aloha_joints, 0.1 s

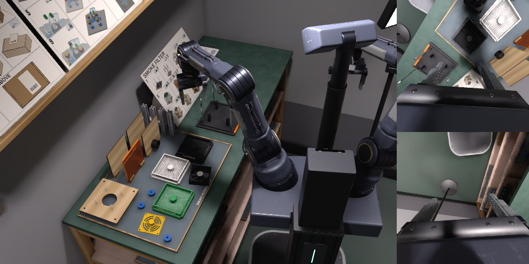R joints -23 10 10 99 -19 83 37, 362 -105 274, 0 0 -100, 0 100 0, 110. L joints 26 -10 -13 96 -18 82 -16, 248 484 265, -1 -1 -100, -39 92 0, 80. Torso joints 524. Base. Camera -1021 200 1345, 70 15 -70, 15 -99 -7
[0.461, -0.172, -0.229, 1.670, -0.308, 1.424, -0.279, 0.73, -0.405, 0.176, 0.173, 1.726, -0.324, 1.446, 0.651, 1.00, 0.524, 0.000, 0.000, 0.000]

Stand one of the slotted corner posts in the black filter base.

[0.495, -0.109, -0.257, 1.631, -0.288, 1.379, -0.168, 0.70, -0.405, 0.177, 0.173, 1.726, -0.324, 1.447, 0.651, 1.00, 0.524, 0.000, 0.000, 0.000]
